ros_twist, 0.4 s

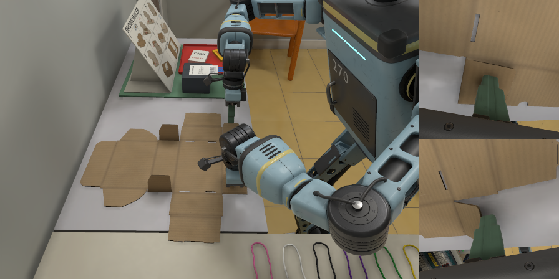R 397 -149 46, 4 20 -98, -19 -96 -21, 0. L 448 100 20, -4 -23 -97, -18 -96 24, 0. Base. Camera 623 680 733, -13 -73 -67, -98 17 1

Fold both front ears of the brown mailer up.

right_twist: {linear: {x: 0.024, y: 0.125, z: 0.018}, angular: {x: 0.11, y: -0.02, z: 0.00}}
right_gripper: {position: 0.000}
left_twist: {linear: {x: 0.000, y: 0.000, z: 0.000}, angular: {x: 0.00, y: 0.00, z: 0.00}}
left_gripper: {position: 0.000}
cmd_vel: {linear: {x: 0.000, y: 0.000}, angular: {z: 0.000}}
